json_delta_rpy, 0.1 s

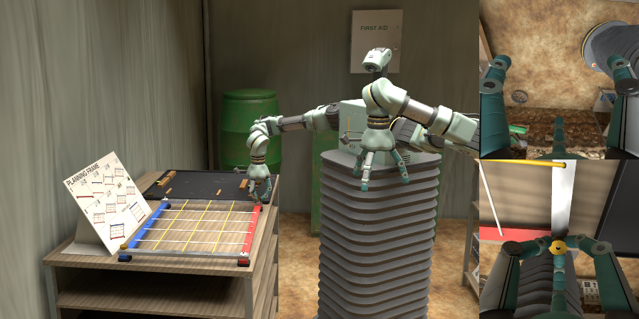R 390 -289 59, 1 0 -100, -86 -52 0, 20, tips 0 -19 146, 16 8 146, -14 9 145. L 383 417 327, 0 0 -100, 0 -100 0, 142, tips 0 82 147, 71 -41 147, -71 -41 147. Base. Camera 1287 1457 743, -41 -88 -26, -90 43 -2

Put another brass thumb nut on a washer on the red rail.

{"right": {"position": {"x": -0.2, "y": 0.3, "z": -1.0}, "rotation": {"roll": 0.0, "pitch": -0.1, "yaw": -12.6}, "grip": 0.04}}
